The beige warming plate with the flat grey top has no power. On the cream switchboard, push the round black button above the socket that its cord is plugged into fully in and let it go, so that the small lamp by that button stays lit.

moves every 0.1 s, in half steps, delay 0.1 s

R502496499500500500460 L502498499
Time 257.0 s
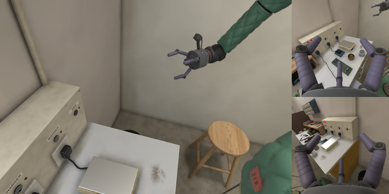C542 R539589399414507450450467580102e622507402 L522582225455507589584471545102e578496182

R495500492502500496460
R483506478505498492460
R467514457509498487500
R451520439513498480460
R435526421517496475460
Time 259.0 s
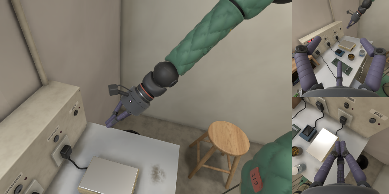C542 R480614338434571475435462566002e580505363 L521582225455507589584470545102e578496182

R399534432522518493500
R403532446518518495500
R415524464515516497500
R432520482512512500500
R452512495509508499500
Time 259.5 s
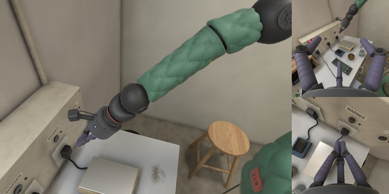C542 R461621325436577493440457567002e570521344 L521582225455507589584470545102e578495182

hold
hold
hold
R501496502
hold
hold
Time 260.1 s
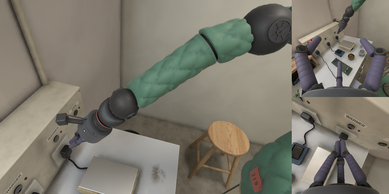C542 R456623325436577497442455568002e566527340 L521582225455507589584470545102e578495182

hold
R504496502
R505494504
hold
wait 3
R491500504
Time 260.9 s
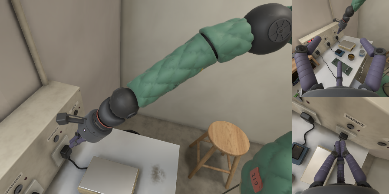C542 R456623325436577497442455568002e566526340 L521582225455507589584470545102e578495182

R478506507
R463510512
R455512515
R455508515
R464504511
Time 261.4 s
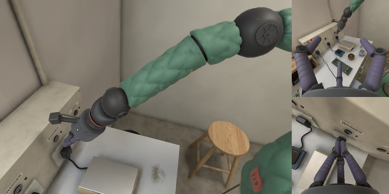C542 R450624327436577497442455568002e562529341 L521582225455507589584470545102e578495182

R475500506
R484496505
R491494504
R493496504
R495496503
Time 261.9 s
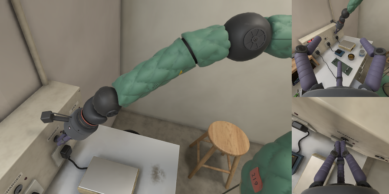C542 R445625328436577497442455568002e558532341 L521582225455507589584470545102e578495182

R495496503
R492496505
R489496505
R483496506
R480496506
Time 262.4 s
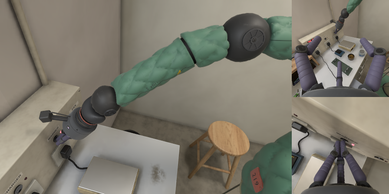C542 R444625328437577497441455568002e557532341 L522582225455507589584471545102e578495182

R478498507
hold
hold
hold
hold
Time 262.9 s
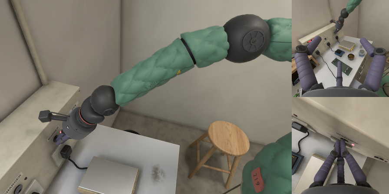C542 R444625328437578497441456568002e556533341 L522582225455507589584471545102e578496182

R493496504
R510494501
R537490495
R568482492499502503540
R602466489499502503540
R620452487500500500540e582426509
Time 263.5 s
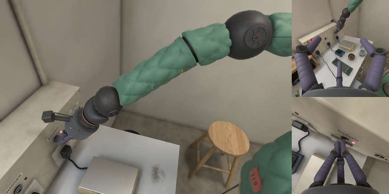C542 R447625328436577497442455568002e560530341 L520582225455507589584470545102e578496182

R618446491500500500540e583424511
R604448495499500498540
R580456499499500498540
R558464501499500498540
R536476501500500500535
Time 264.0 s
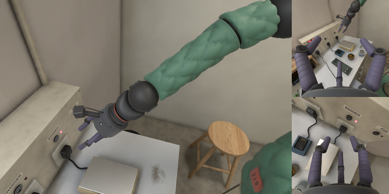C542 R468615326435576497443454568067e576516343 L522582225455507589584470545102e578495182

hold
hold
hold
hold
hold
hold
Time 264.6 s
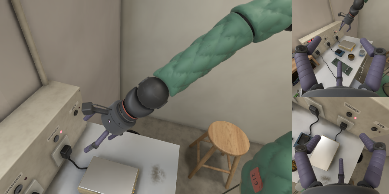C542 R472613326435576497443454568102e580513343 L521582225455507589584470545102e578496182

hold
hold
hold
hold
hold
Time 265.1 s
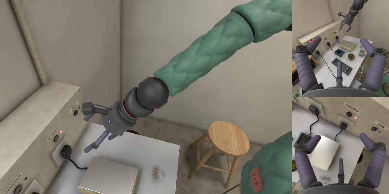C542 R472613326435576497443454568102e580513343 L521582225455507589584470545102e578495182

hold
hold
hold
hold
hold
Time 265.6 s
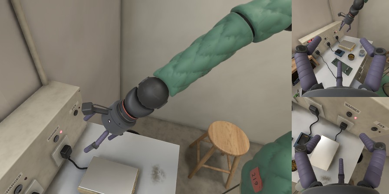C542 R472613326435576497443454568102e580513343 L521582225455507589584470545102e578495182

done
